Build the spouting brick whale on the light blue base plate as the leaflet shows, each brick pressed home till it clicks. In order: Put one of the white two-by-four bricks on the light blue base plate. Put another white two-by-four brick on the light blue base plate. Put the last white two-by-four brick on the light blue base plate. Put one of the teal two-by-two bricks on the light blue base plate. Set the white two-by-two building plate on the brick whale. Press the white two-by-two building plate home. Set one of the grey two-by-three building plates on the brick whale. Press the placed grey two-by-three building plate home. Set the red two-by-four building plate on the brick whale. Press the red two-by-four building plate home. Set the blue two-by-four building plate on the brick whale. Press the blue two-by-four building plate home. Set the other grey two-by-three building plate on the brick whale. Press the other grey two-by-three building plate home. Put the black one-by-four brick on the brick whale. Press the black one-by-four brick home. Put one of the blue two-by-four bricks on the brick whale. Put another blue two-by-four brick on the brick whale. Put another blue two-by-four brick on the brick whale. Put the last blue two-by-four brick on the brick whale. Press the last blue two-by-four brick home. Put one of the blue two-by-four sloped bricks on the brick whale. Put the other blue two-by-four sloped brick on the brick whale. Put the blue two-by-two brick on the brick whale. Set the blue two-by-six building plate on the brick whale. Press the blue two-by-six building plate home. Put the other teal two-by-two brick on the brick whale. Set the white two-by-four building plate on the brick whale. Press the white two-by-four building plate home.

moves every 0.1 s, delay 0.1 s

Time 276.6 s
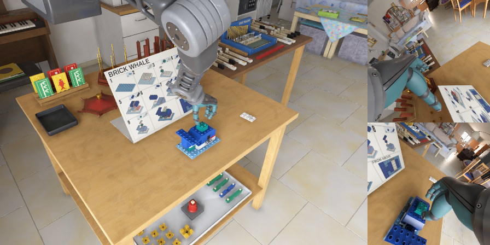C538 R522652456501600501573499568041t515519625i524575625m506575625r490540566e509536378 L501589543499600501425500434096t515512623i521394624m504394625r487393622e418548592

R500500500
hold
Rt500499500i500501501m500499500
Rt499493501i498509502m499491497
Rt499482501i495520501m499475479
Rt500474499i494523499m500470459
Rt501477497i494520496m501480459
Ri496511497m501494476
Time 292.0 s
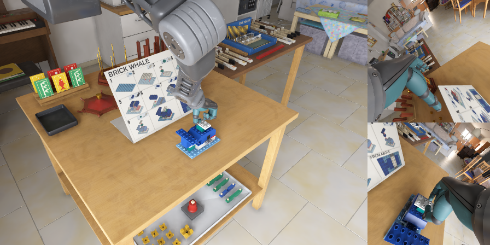C538 R522656456500600500574500567006t518531606i518560607m506544574r490540566e508541379 L501589543499600501425500434096t515512623i521394624m504394625r487393622e418548592

R499508499501500499500t500503499i500497499m500500499
R498510498501500498500t499498502i499504502m500500501r500500501
R498511497m500500501
R497513497499500500500i499504502
R497512497t499496503i499504503
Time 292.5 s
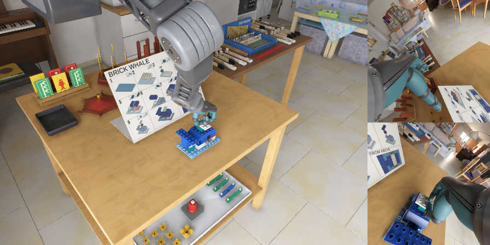C538 R522659456502600502574498567000t518536604i519558606m506543574r490540566e506544379 L501589543499600501425500434096t515512623i521394624m504394625r487393622e418548592

R497511496500500500500t499496504
R497511496502500498500t499495505i499504504
R497510497502500498500
R498505498500500500500t500499503i500501502m500500499
R500499500498500503500t500501502i500498501m500500497r500500497
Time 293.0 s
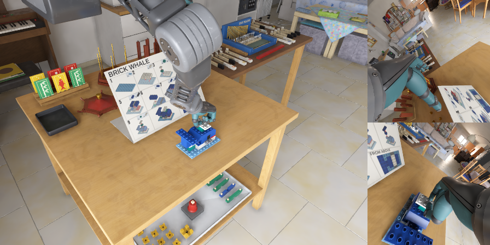C538 R522660456505600504574494567000t518536603i519559605m506543574r490540566e506545378 L501589543499600500425500434096t515512623i521394624m504394625r487393622e418548592

R501491501497500504500t500503500i500496499
R501484501498500503500t500502500i500496499m500500497r500500497
R501486501t500496502i500503502m500500502r500500503
Rm500500502
Ri499504502
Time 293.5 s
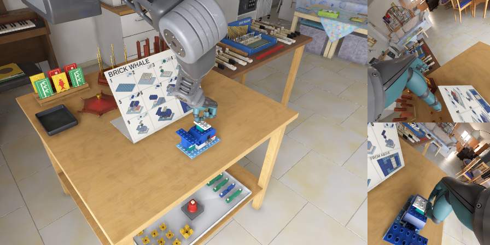C538 R522655456500600501574499567000t518536605i519558607m506543572r490540564e508540378 L501589543499600501425500434096t515512623i521394624m504394625r487393622e418548592

Rm500500501
R500499500499500500500
hold
R500500500
hold
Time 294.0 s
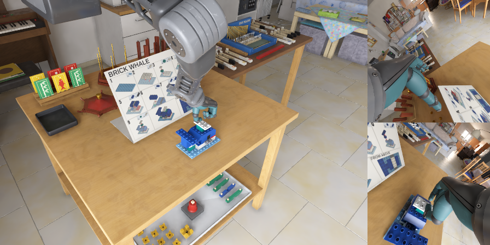C538 R522655456500600500574500567003t518534606i518561608m507543574r490540566e508540378 L501589543499600501425500434096t515512623i521394624m504394625r487393622e418548592

R500500500t500498500i500502500
R500492500t499486501i499514499
R500481500t497479507i498521507
R501469498t497482508i498517507
R501462495t497488507i498511507
R501460488
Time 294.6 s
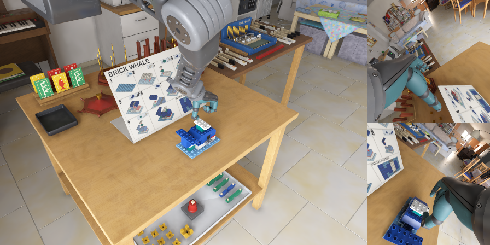C538 R522646456500600500574500567034t515513614i516581615m507543574r490540566e509533378 L501589543499600501425500434096t515512623i521394624m504394625r487393622e418548592

R501462480
R501468474
R502474471t501500500
R502482474
R501487480
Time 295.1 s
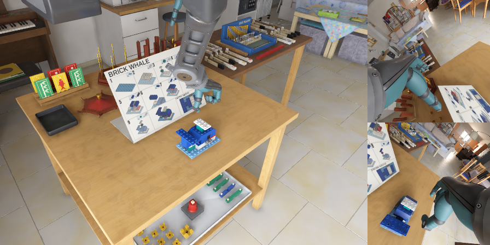C538 R523630444501600500574500567039t514509616i515584617m507543574r490540566e512507380 L501589543499600501425500434096t515512623i521394624m504394625r487393622e418548592

R500493488
hold
hold
hold
hold
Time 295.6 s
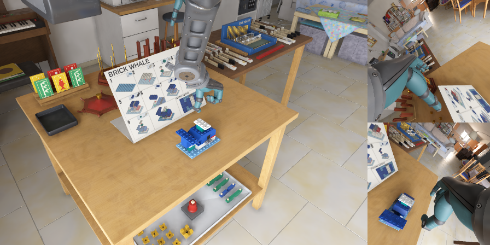C538 R523627440500600500574500567039t515509616i515584617m507543574r490540566e510500381 L501589543499600501425500434096t515512623i521394624m504394625r487393622e418548592

hold
hold
hold
hold
hold
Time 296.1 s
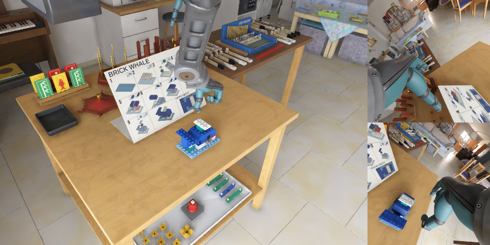C538 R523627440500600500574500567039t515509616i515584617m507543574r490540566e510500381 L501589543499600501425500434096t515512623i521394624m504394625r487393622e418548592

done
